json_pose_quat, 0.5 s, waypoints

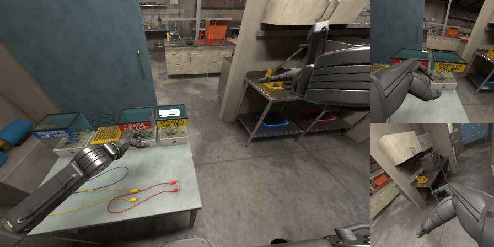R 445 -319 530, 87 16 -47, 13 -99 -10, 81, tips 13 -10 103, 18 89 104, 3 90 105, -11 90 102, -24 88 86. L 488 111 268, 23 -72 -65, -97 -25 -6, 15, tips 13 -20 104, 13 -58 105, 5 -37 63, -8 -34 55, -18 -33 50. Base. Camera 135 -11 684, 72 -10 -68, -13 -99 0
{"right": {"position": [0.445, -0.319, 0.530], "rotation": [0.077, -0.856, -0.031, -0.511], "gripper": 0.081, "thumb": [0.013, -0.010, 0.103], "index": [0.018, 0.089, 0.104], "middle": [0.003, 0.090, 0.105], "ring": [-0.011, 0.090, 0.102], "little": [-0.024, 0.088, 0.086]}, "left": {"position": [0.488, 0.111, 0.268], "rotation": [0.233, 0.713, -0.564, 0.345], "gripper": 0.015, "thumb": [0.013, -0.020, 0.104], "index": [0.013, -0.058, 0.105], "middle": [0.005, -0.037, 0.063], "ring": [-0.008, -0.034, 0.055], "little": [-0.018, -0.033, 0.050]}, "base": [0.000, 0.000, 0.000]}

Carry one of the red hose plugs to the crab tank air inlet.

{"left": {"position": [0.391, 0.037, 0.105], "rotation": [0.191, 0.730, -0.598, 0.270], "middle": [0.004, -0.037, 0.062], "ring": [-0.009, -0.034, 0.055], "little": [-0.017, -0.033, 0.051]}}
